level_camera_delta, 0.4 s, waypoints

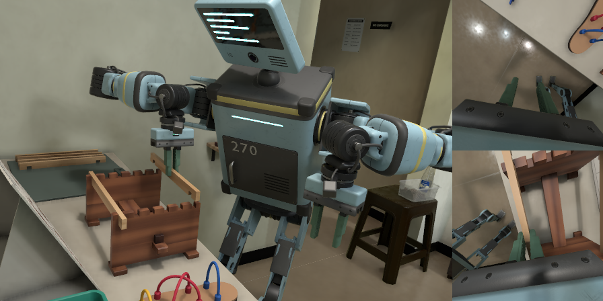R -116 360 1013, 7 99 -11, -86 0 -51, 11. L 247 365 715, -1 100 0, -78 -1 63, 39. Base. Camera 546, 3 27 96, 99 -10 0

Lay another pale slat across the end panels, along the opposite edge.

R502506498500500500489 L499500500500501501500 B499500500
